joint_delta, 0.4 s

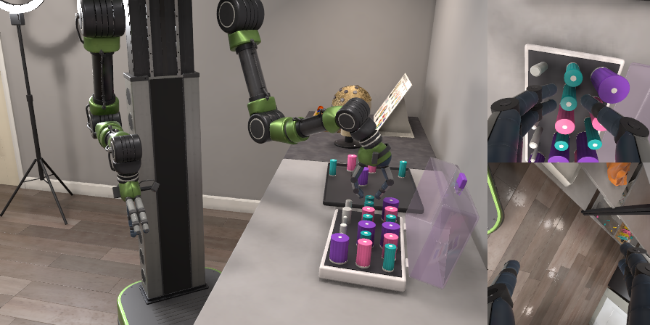R joints 0 -28 125 0 -108 0, 335 -219 32, 49 0 -87, 87 0 49, 126, tips 0 -75 146, 12 74 147, -12 74 147. L joints 16 15 98 -21 -80 -148, 569 402 124, -2 -3 -100, 63 78 -3, 31, tips 0 25 145, 12 -24 147, -12 -23 146. Torso joints 622. Base. Camera 1506 -440 636, -85 40 -33, 43 90 0

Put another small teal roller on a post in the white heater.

R500501499500500500500i500500500m500500500 L599402649498447483501t500500500i500499500m500499500 B500500500
